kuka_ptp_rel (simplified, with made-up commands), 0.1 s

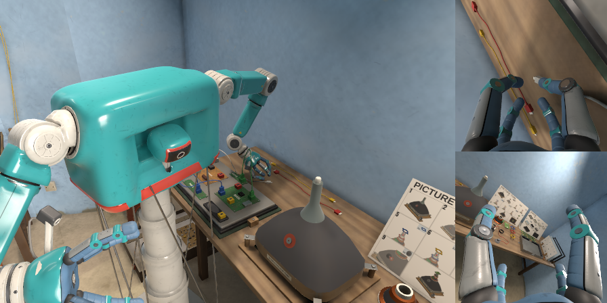R joints 10 43 23 115 109 -66 50, 439 -319 454, 53 84 -7, 85 -53 1, 126, tips 0 -73 123, 72 0 123, 0 72 123, -72 0 123. L joints -9 86 -96 114 -54 -71 -153, 57 559 41, 59 37 -72, -5 -87 -49, 35, tips 0 24 123, 25 0 123, 0 -25 123, -24 0 123. Torso joints 510. Base. Camera 742 -454 801, -59 65 -47, 74 67 0

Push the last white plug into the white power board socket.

L: PTP_REL {A1 0.32, A2 -0.28, A3 0.09, A4 -0.75, A5 -0.12, A6 0.65, A7 -0.05}
L: GRIP(35.4)
